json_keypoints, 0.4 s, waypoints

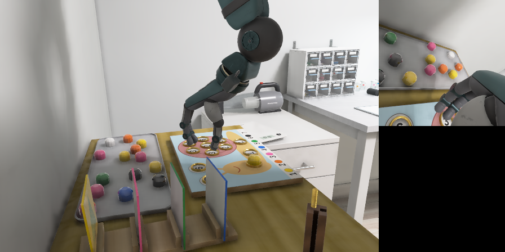R 342 -172 864, 1 -1 -100, 83 -56 2, 42, tips 15 18 124, 22 75 125, 4 76 126. Camera 323 413 1085, 7 -95 -30, -100 -7 -4
{"arm": {"points": [340.1, -170.2, 983.6, 315.7, -154.3, 863.1, 367.5, -188.9, 864.2], "thumb": [15.1, 18.2, 124.4], "index": [21.6, 75.4, 125.5], "middle": [3.8, 75.7, 125.6]}}

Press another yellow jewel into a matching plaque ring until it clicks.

{"arm": {"points": [437.8, -154.9, 973.9, 411.3, -143.1, 853.4, 467.7, -168.8, 854.4], "thumb": [14.8, 18.7, 124.5], "index": [21.6, 75.9, 125.5], "middle": [3.8, 75.8, 125.6]}}
